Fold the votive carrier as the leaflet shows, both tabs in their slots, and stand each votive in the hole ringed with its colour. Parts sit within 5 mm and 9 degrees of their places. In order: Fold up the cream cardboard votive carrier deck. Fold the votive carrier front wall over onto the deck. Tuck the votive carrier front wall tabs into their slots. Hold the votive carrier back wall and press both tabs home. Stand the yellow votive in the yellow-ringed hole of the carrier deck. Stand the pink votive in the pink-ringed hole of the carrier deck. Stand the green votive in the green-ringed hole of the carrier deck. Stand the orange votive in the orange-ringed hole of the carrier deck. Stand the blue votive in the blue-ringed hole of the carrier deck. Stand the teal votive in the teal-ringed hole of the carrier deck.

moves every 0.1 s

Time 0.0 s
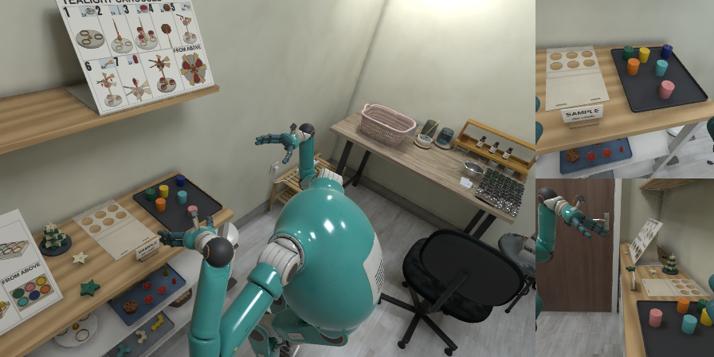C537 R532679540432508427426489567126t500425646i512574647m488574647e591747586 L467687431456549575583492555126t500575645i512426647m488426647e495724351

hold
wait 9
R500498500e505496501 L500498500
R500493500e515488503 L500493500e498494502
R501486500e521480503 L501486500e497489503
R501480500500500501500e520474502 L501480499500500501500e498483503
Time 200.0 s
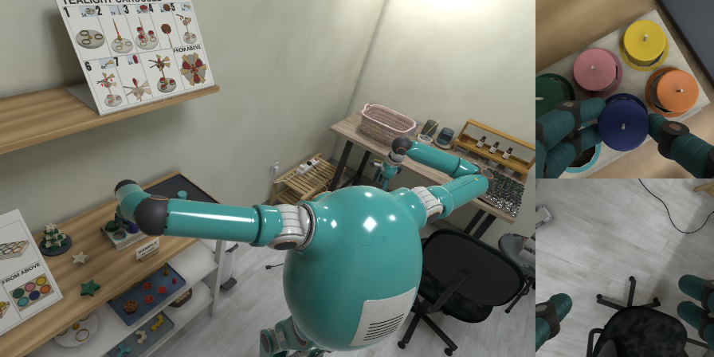C537 R650699532503599517517483597084t500449645i512550646m488550646e717650494 L412732472490593534596501527029t500524645i512477647m488477647e454644397

L500506500
L500505500
L500505500
L500506500
L500506500
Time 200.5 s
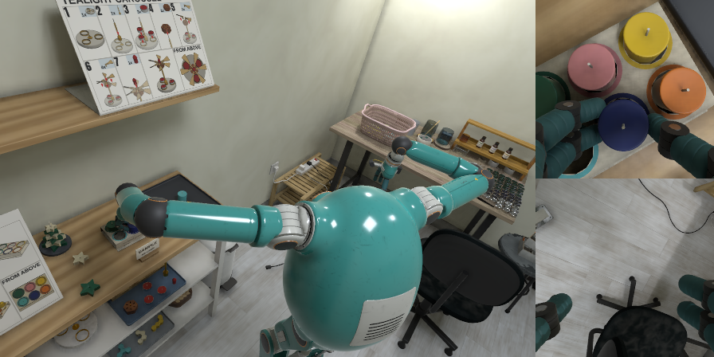C537 R650699532503599517517483597084t500449645i512550646m488550646e717650494 L412735472490593534596501527029t500524645i512477647m488477647e454646397

L500504500
L500500500
hold
hold
hold
hold
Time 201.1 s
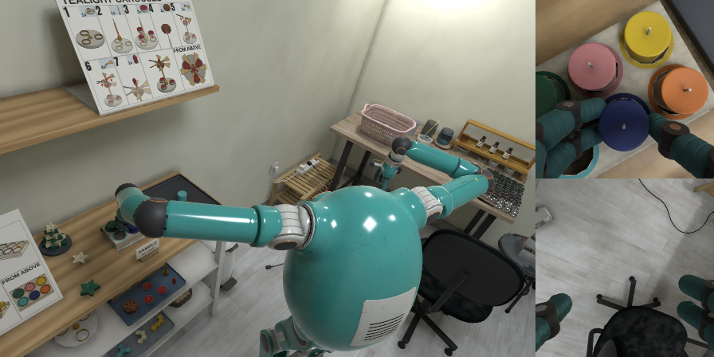C537 R650699532503599517517483597084t500449645i512550646m488550646e717650494 L412736472490593534596501527029t500524645i512478647m488477646e454646397

hold
Lt500494498i500504499m500504499
Lt500499500i500501500m500501500
Lt500502500i500498500m500498500
Lt500503500i500497500m500497500
L500500500t500503500i500496500m500495500
Lt500505500i500494500m500494500
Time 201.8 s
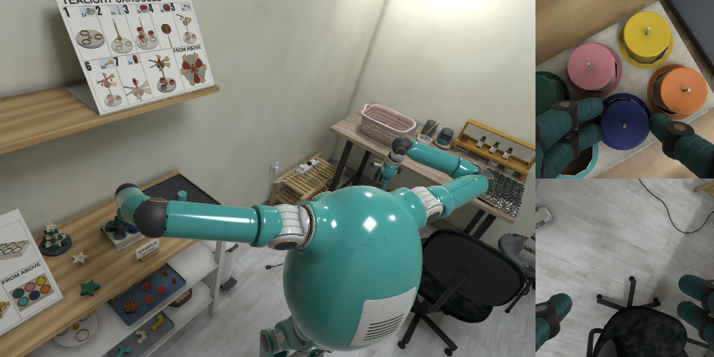C537 R650699532503599517517483597084t500449645i512550646m488550646e717650494 L412736472490593534596501527036t500528646i512474647m488475646e454646397

Lm500493501
Lt500502500i500497500
hold
Lm500497500
L500497500
L500491500
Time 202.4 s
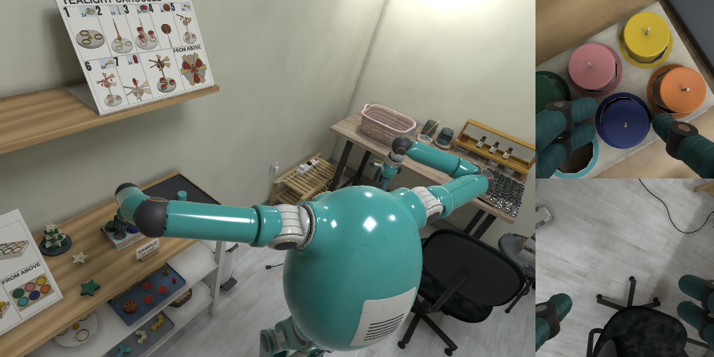C537 R650699532503599517517483597084t500449645i512550646m488550646e717650494 L412735472490593534596501527044t500531646i512470647m488469647e454645397

L500479502t500508500i500492500m500493500
L501467505500499500500t500509500i500491500m500492500
L506462513500499502500m500494500
L514463525500499505500
L521468535502498508500m500499500
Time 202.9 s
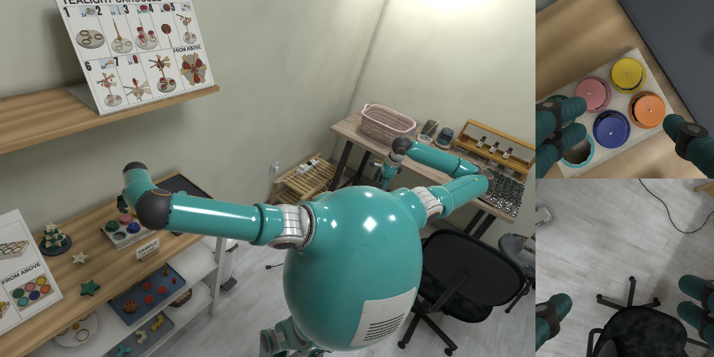C537 R650699532503599517517483597084t500449645i512550646m488550646e717650494 L416716480484593534595506529060t500539646i512462647m488462647e455638397

L528475538505497509500
L534487537507496508500
L539502533509495506500
L540514531510494503500
L539522528510492499500
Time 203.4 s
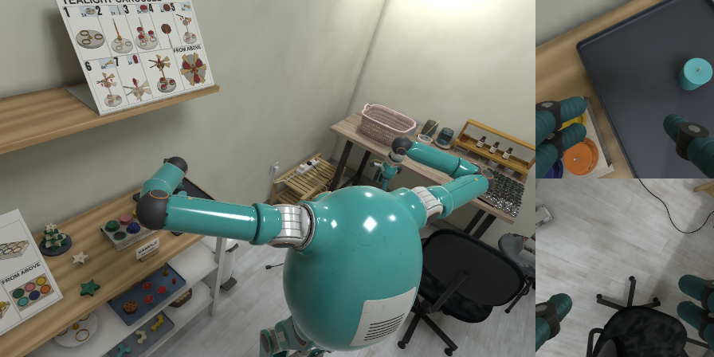C537 R650699532504599517517483597084t500449645i512550646m488550646e717650494 L435716500471585545591511539061t500540646i512462647m488461647e453644402

L534523531506490495500
L527518536499489492500
L518509541494489490500
L511501541491489490500
L506500534491492492500
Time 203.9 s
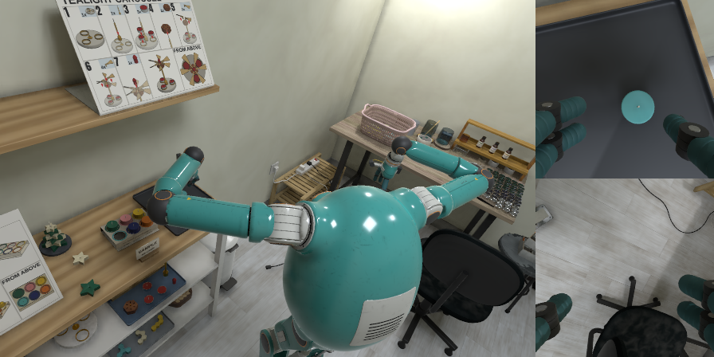C537 R650699532504599517517483597084t500449645i512550646m488550646e717650494 L445722521477591534582500557061t500540646i512462647m488461647e453663424

L503505521494495495500
L501507509497497497500
hold
hold
hold
hold
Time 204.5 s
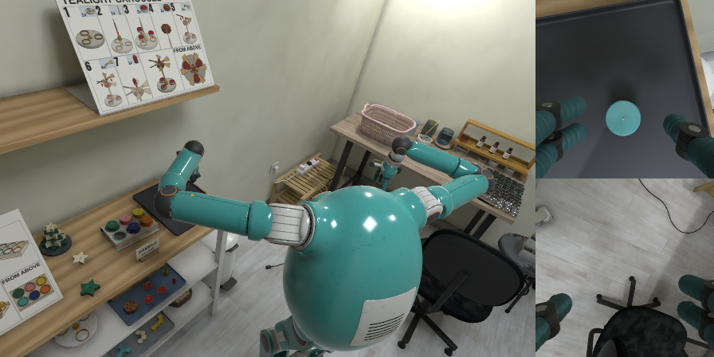C537 R650699532503599517517483597084t500449645i512550646m488550646e717650494 L446724524480593529580499560061t500540646i512462647m488461647e455666433

L500504500t500498500i500501500m500501500
L500509500t500494499i500504499m500504499
L500515499t500498500i500501500m500501500
L501519499t500494499i500505499m500505499
L501519500t500500501i500501500m500501500
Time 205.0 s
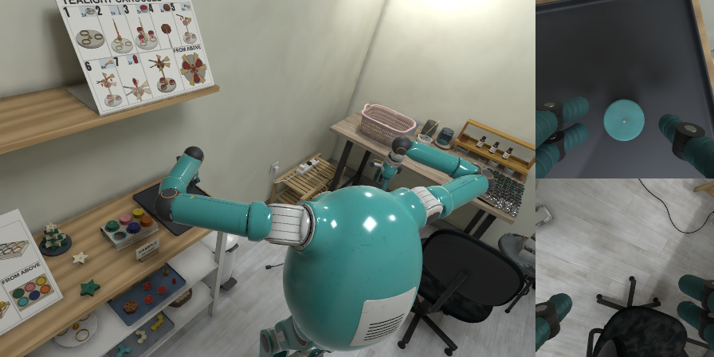C537 R650699532503599517517483597084t500449645i512550646m488550646e717650494 L446731524479593529580499560053t500535645i512465646m488465646e455669433

L500517500t500501500
L500514500t500502500
L500510500
L500505500
hold
